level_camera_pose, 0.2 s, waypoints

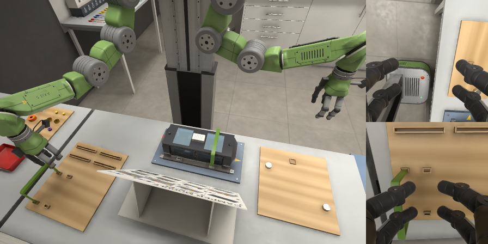R -534 620 392, 1 100 1, 95 -1 -30, 26, tips 18 -21 146, 18 21 146, -18 21 146, -18 -21 146. L 499 576 559, 0 100 -1, -23 -1 -97, 69, tips 18 43 147, 18 -42 146, -18 -42 147, -18 42 146. Base. Camera 776, -5 74 67, 100 6 0
R366655348501600501595499470026t500500500i500500500m500500500r500500500 L625644390500600499477499403069t500500500i500500500m500500500r500500500 B500500500

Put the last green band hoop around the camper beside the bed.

R355657346500600500595500469026i500499500 L625644390500600500477500403069
